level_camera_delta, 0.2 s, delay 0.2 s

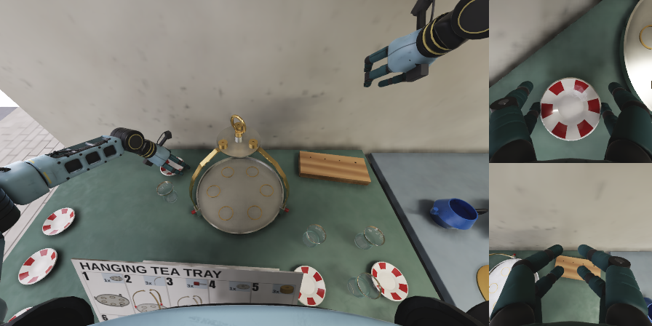R 330 225 450, 0 77 64, 100 0 1, 20, tips 19 -18 131, 19 18 131, -19 18 131, -19 -18 131. L -284 582 453, 27 91 32, 77 0 -64, 108, tips 18 62 131, 19 -62 131, -19 -53 133, -19 54 133. Base. Head 0 52. Camera 634, 0 79 61, 100 0 0

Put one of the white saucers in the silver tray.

R500500500500500500501t500500500i500500500m500500500r500500500 L501460500500500500501t500500500i500500500m500516502r500484502 B500500500
